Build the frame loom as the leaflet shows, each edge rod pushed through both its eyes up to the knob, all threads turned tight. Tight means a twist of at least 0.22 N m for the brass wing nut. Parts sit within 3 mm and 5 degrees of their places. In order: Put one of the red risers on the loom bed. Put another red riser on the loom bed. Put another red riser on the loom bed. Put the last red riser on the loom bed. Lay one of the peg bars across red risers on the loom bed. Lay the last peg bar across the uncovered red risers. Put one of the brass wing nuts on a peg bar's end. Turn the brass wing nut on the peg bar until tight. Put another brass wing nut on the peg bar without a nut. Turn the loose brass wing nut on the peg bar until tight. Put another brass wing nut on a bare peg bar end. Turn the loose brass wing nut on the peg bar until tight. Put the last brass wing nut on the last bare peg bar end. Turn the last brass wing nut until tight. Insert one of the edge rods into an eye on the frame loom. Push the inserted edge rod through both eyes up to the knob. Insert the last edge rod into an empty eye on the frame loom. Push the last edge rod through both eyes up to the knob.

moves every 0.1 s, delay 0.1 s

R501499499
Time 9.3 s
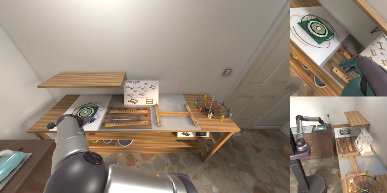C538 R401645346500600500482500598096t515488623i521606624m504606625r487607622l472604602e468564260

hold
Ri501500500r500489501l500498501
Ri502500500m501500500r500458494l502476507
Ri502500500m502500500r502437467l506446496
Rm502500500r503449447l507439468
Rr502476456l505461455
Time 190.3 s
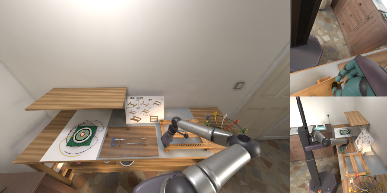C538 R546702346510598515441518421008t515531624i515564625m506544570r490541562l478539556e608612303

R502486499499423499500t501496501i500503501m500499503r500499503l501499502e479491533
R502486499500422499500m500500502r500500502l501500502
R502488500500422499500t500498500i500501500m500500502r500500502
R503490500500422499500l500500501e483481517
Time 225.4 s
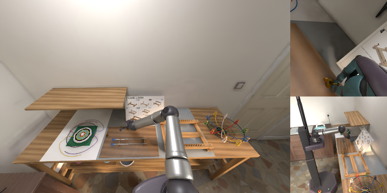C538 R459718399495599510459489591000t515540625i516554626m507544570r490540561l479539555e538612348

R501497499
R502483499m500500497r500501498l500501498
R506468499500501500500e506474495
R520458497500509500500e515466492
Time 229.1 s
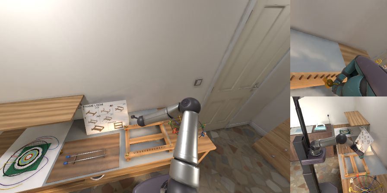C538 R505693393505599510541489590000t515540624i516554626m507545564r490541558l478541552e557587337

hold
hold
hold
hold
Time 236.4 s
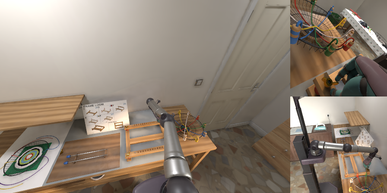C538 R539704407509599492567488427013t515528625i515567625m507544569r490542561l478540555e536630349

Ri500499500r500500502l500500502
R501498499500497500500m500500502r500500502
R502494500501486501500m500500502r500500502l501500502
R502489500502474503500
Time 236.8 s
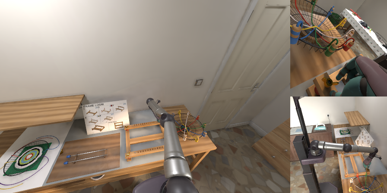C538 R539704408509599493570488429014t515527625i515567625m506545572r490542564l478540557e537629349

R503485500503464504500r500499501
R504484500503455506500m500499501r500499501l500499501
R505484501502446507500
R505486502501439508500m500499501r500499501
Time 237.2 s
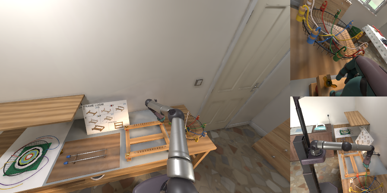C538 R540699409505600499595495468014t515527625i515567625m506544573r490541565l478539559e551613346

R504488502499435509500l501500501
R504493502498434509500e553467472
R503496503496434509500
R503499504495434508500
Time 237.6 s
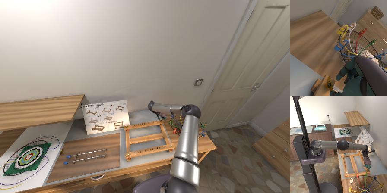C538 R541697410496600498592505540014t515527625i515567625m506543574r490540566l479539560e568600338

R503499505494434507500
R502500504494435506500
R501500503494437505500e538511477
R499504502495439503500
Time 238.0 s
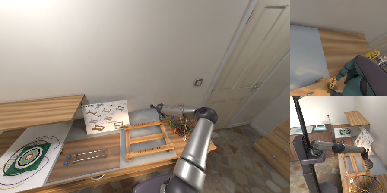C538 R541697411495599486541515590014t515527625i515567625m506543574r490540566l479539560e581599329

R499509501497441502500
R499513501499455501500
R501514501501488501500
R502513500501522500500e489501510
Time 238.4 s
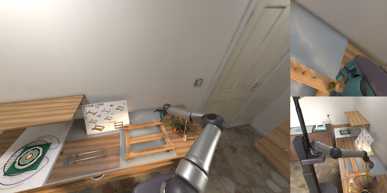C538 R541700412502598482490518598014t515527625i515567625m506543574r490540566l479539560e588607326

R501510499500548500500
R501506498500561500500
R501502498501567499500
R502500497501570499500
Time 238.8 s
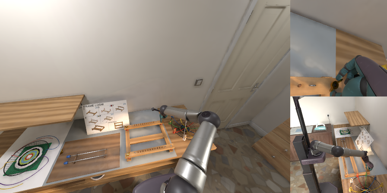C538 R542703411491598484546519587014t514526625i515567625m506543574r490540566l479539560e580603331

R501500497501572498500t501501499e463507524
R501500496500573499500
R500500495499573499500i499499500
R500499495499573499500
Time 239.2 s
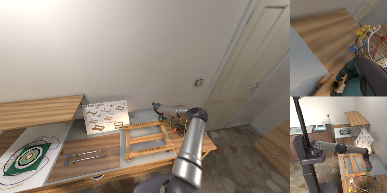C538 R542703411483598495595518527014t514526624i515567625m506543574r490540566l479539560e569606339

R499499495499573499500t501502500
R499499495500573499500t501506499i501494499m500500499r500500499l500500499
R499499495500573499500m500500497r500500497l500500497
R498500496500572500500t500503500i500496499
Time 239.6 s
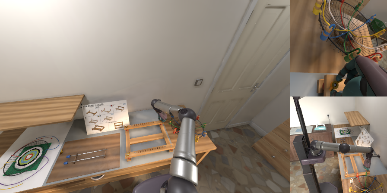C538 R542703411485599509584517449009t515530624i516565625m506543573r490540565l479539559e560614344

R498499497500572500500m500500497r500500497
R497499498500572500500m500500497r500501498l500501498
R498499498500572500500r500501498
R497499499500572500500t501500500i500499500m500500499
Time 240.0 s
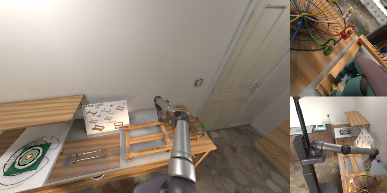C538 R542703411497598517521517404009t514530624i515564625m506544569r490541562l478540556e554623346

R498499499500558500500t501499500i500501500m500500501l501499500
R499499499499536500500r500500501l501499501
R500499499500516500500t501499500m500500502r500500502
Rm500500502l500500502
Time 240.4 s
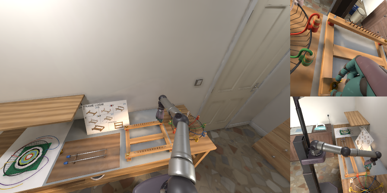C538 R541703411506599516471517406010t514529624i516565625m506543570r490541562l479540556e556627346

Rt501499500
Rm500500502r500500501
R500499498500494500500i500501500r500500501
R501498498500473500500r500500501
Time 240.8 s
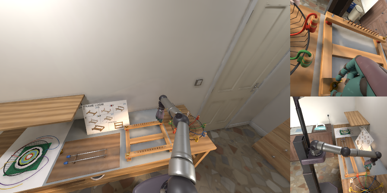C538 R542703411506599516471517406011t514528624i516565625m507543572r490541564l479540558e556626345

R502495498500449500500l500500501
R503491499500431500500t500499500i499501500m500500502r500500502
R503487499500424500500t500499500l500500501
R503485500499422500500
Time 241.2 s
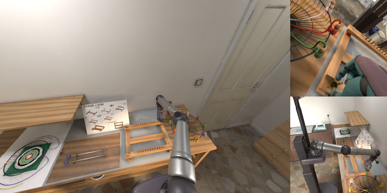C538 R542701411494598517533518407012t515528624i515567625m507543574r490540566l478540559e556621346

R503485500499422500500l500499501
R502488501499421500500
R501491501499421500500
R500495501500421500500
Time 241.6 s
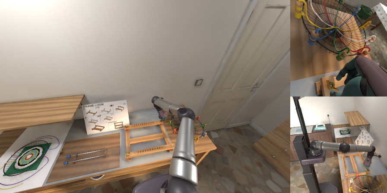C538 R542697411484598506593517467013t515527624i515567625m507543574r490540566l478539560e562609342

R500497501500421500500l501500500
R499498501500422500500
R499499501500422500500e539487475
R498500500500422500500
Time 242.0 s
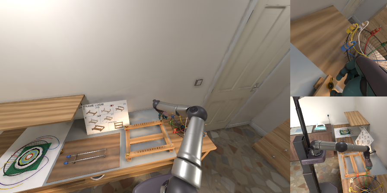C538 R542697411485598490584518551013t515527624i515567625m507543574r490541566l479539560e573600335

R498502500500422501500
R497506500500427501500
R498510500501433501500e534525481
R499512500
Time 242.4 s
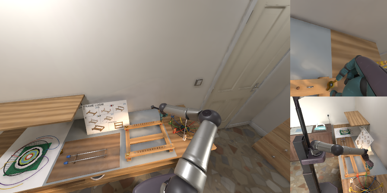C538 R541699411497598481518519596013t515527624i515567625m507543574r490541566l479539560e585603328

R501512501501495501500
R502512501501530500500
R501509499500555500500
R501505498501568499500e466496524
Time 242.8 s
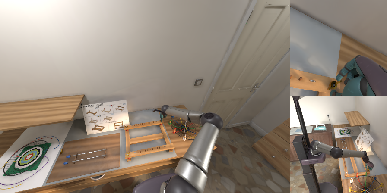C538 R542703411495598482529518594013t515527624i515567625m507543574r490541566l479539560e583604329

R502501497501576499500
R502500496501579499500
R502500495500580499500
R501500495500579499500i500499501
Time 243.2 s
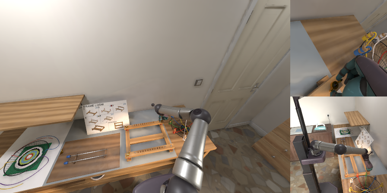C538 R542704411484598493590518540013t514527624i515567625m507543574r490541566l479539560e572606337

R500500495500579499500t501500501
R499500495500579499500t501500500
R498500495500579500500
R498500496500579500500
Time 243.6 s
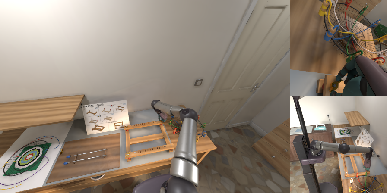C538 R542704411485598508588517455013t515526624i515566626m507543574r490541566l479539560e561614343

R498499497500578500500t501501500
R497499497499578500500i500501499
R497499498499578500500
R497500499500577500500
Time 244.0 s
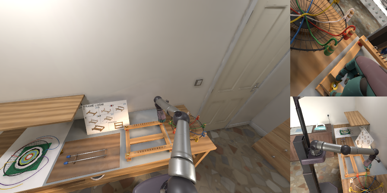C538 R542704410496599517521517404013t515527624i516566625m507543574r490541566l479539560e555624346

R499499499500559500500i499500500
R500499499500535500500i499500500
Rt501501500
hold
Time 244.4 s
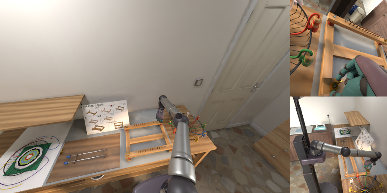C538 R542704411505599516470517406013t514527624i515567625m507543574r490541566l479539560e556627345

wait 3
Rt502501500
hold
R501499498
hold
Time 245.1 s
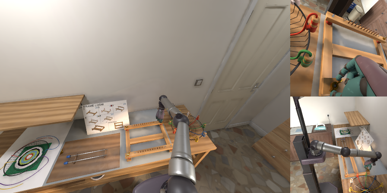C538 R542704411505599516470517406013t515527624i515567625m507543574r490541566l479539560e557627345

hold
hold
R501498498500476500500
R502495498500451500500
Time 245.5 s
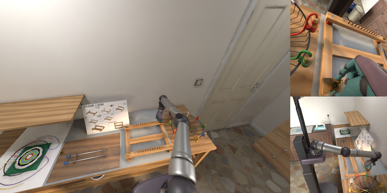C538 R542704411505599516471517406013t515527624i515567625m507543574r490541566l479539560e557627345

R502491499500430500500
R502487500500423500500t501500500
R503485500500421500500t499500500
R503485500499421500500
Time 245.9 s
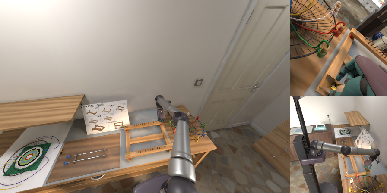C538 R542701411493598516541518411013t516528624i515567625m507543574r490541566l479539560e557619345

R502487500499421500500
R501491501499421500500
R500494501500420500500t500499500e532472482
R500497501500420500500
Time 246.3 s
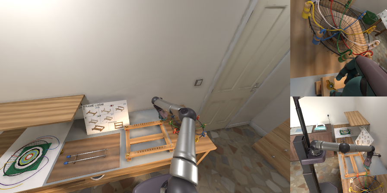C538 R542697411483598504595517476013t515528624i515567625m507543574r490541566l479539560e565607341

R499498501500421500500
R499499501500421500500
R498500501500421500500
R497502500500422501500e541503473
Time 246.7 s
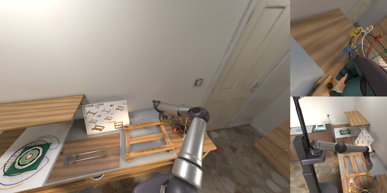C538 R542697411487598488578518559013t515527624i515567625m507543574r490541566l479539560e577601333

R497505500501427501500
R498509500501434501500
R499512500501452501500
R501513501501489501500
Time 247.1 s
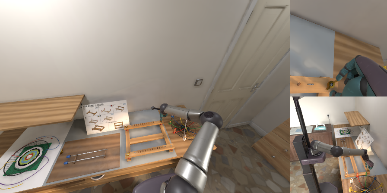C538 R542699411499598482511518598013t515527624i515567625m507543574r490541566l479539560e588606326

R502512501501524501500e492508509
R501509500501551500500e481502516
R502506498500567500500e472502522
R501502497500575499500e464502526
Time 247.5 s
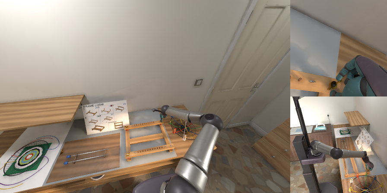C538 R542703412494598483532518593014t515527624i515567625m507543574r490541566l479539560e584607330

R502500496500579499500
R501499495501580498500
R501500495500580499500
R500500495500579499500
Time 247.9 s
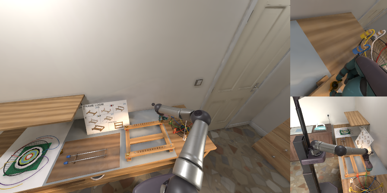C538 R542703411483598494592518535014t515526624i515567625m507543574r490541566l479539560e571609338

R500500495500579499500i500500501e465531520
R499499495500579499500e468534517
R498499495500579499500t500501500e470533514
R498499496500579500500
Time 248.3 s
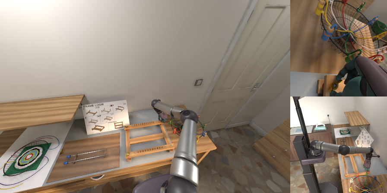C538 R542703411485598509585517450014t515526625i515567626m507543574r490541566l479539560e561619344

R498499497500579500500
R498500498500579500500
R498500499499579500500i500500499
R498500499499564500500
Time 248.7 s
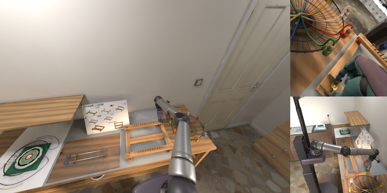C538 R542704410498598517515518403014t514526625i515567626m507543574r490541566l479539560e556627345

R499499499500540500500t502502499
R500499499500518500500
hold
hold
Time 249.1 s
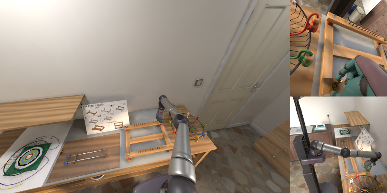C538 R542704411505599516470517406013t514527624i515567625m507543574r490541566l479539560e557629345

Rt503502500
R501498498500494500500
R502497498501472500500
R503495498501448500500
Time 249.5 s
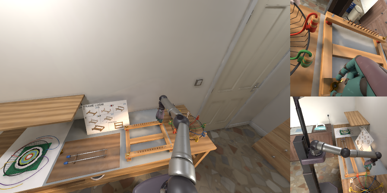C538 R542704410505599516472517405013t514527624i515567625m507543574r490541566l479539560e557629345

R502491499500430500500
R502487500500423500500t501501500
R502485500499421500500t499499500
R503485500499421500500
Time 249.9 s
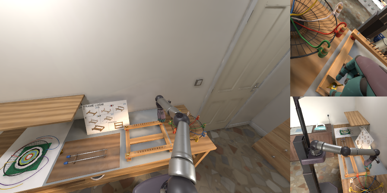C538 R542701411492598516544518412012t517528624i515567625m507543574r490541566l479539560e558621345

R502488501499421500500
R501491501500421500500
R500495501500421500500
R500497501500420500500
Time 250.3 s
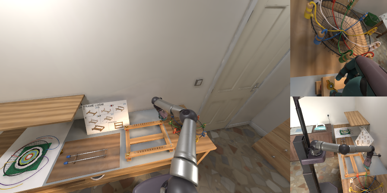C538 R542698411483598504596517479013t516527624i515567625m507543574r490541566l479539560e567610340

R499499501500420500500e538482476
R498499501500420500500
R498500500500421500500
R497502500500422500500e539505473
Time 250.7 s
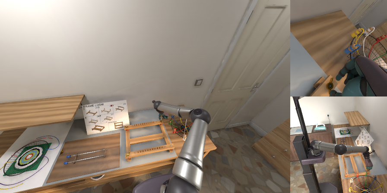C538 R542697411487598488576518562013t516527624i515567625m507543574r490541566l479539560e580604332

R498505500500428501500
R498509500501434501500
R499512500501456501500
R500512501501492501500e505515499
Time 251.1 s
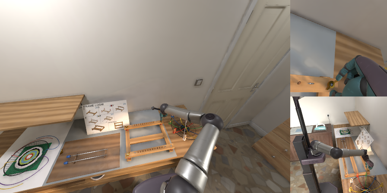C538 R542699411500598481508519598013t516527624i515567625m507543574r490541566l479539560e589609326

R501512500501527501500e492509509
R502509499500554500500e480501517
R502506498501568500500e472501523
R502502497501576499500
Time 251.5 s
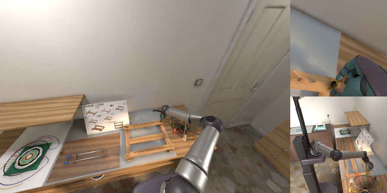C538 R542703411494598482533519593013t515527624i515567625m507543574r490541566l479539560e585610329

R502501496501579499500
R501500496500580499500
R501500495500580499500
R500499495500580499500i499500501e461524523
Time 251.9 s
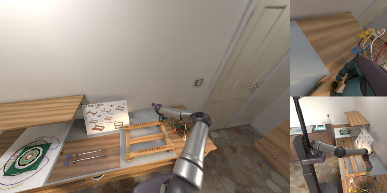C538 R542704411483598494592518534013t515527624i516566625m507543574r490541566l479539560e573613338

R499499495500580499500
R499500495499580499500t500500501
R498500496499579499500i499500500
R498500497499579499500
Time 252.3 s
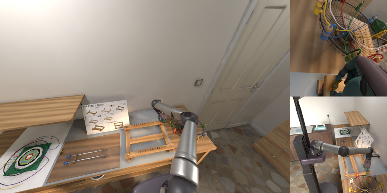C538 R542704411485598509584517449014t515526625i515566626m507543574r490541566l479539560e562622344

R497499497500579500500t500501500
R498499498500579500500
R498499498500579500500t501501499i500500499
R498499499500562499500
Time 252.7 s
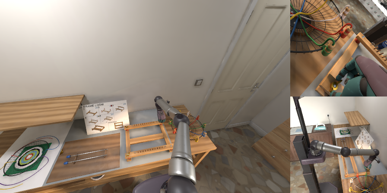C538 R542704410498599517513517402014t514526625i515567626m507543574r490541566l479539560e556629345

R499499499500538499500
Rt502502500
hold
hold
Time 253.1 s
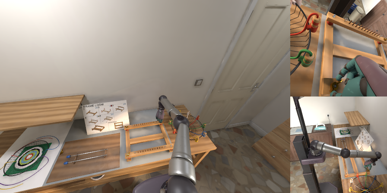C538 R542704410506599516470517406014t514526624i515567625m507543574r490541566l479539560e558631345

hold
R502497499500475501500
R503495499500450501500
R503491499500429500500t503501500
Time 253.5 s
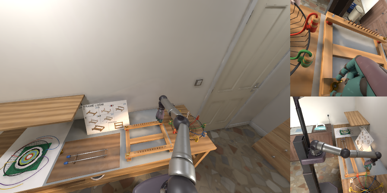C538 R542704411503599517481517403013t515527624i515567625m507543574r490541566l479539560e556630345

R502488499500423500500t501500500
R502485500500421500500t499499500
R502485500499421500500
R502487501499420500500
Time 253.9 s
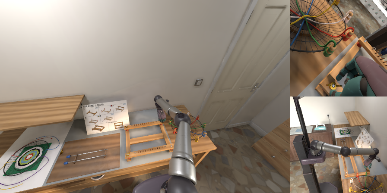C538 R542700411489598514560518422013t516527624i515566625m507543574r490541566l479539560e561620344

R501491501500420500500e533472484
R501494501500420500500
R500497501500421500500
R499498501500421500500
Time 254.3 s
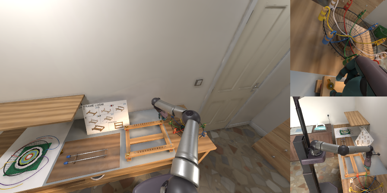C538 R542697411482598500598518499013t515527624i515566625m507543574r490541566l479539560e572611338

R498499501500421500500
R498500500500420500500e540494472
R498502500500421500500
R498505500500427501500
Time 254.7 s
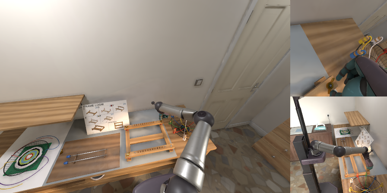C538 R542697411489598485562518576013t515527624i515566625m507543574r490541566l479539560e584608330

R498509500501434501500e523510483
R498512500501453501500e514508489
R500512501501489501500e500501500
R501512500501524501500e487497511
